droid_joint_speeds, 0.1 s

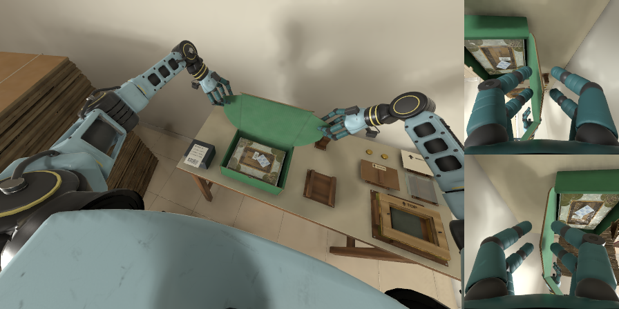R joints 54 45 -51 79 89 -69 -152, 596 -197 271, 25 54 -80, -97 19 -17, 25, tips 19 -21 131, 19 21 131, -19 21 131, -19 -20 131. L joints 64 39 -56 59 -83 75 10, 624 213 272, 17 -58 -80, 98 5 17, 25, tips 19 20 131, 19 -21 131, -19 -21 131, -19 20 131. Torso joints 865. Base. Camera 119 21 728, 47 16 -87, 31 -95 0

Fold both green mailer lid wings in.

[0.00, 0.00, 0.00, 0.00, 0.00, 0.00, 0.00, 0.87, 0.000, 0.000, 0.000, 0.000, 0.000, 0.000, 0.000, 0.000, 0.000, 0.000, 0.000, 0.000, 0.00, 0.00, 0.00, 0.00, 0.00, 0.00, 0.00, 0.87, 0.000, 0.000, 0.000, 0.000, 0.000, 0.000, 0.000, 0.000, 0.000, 0.000, 0.000, 0.000, 0.000, 0.000, 0.000, 0.00]
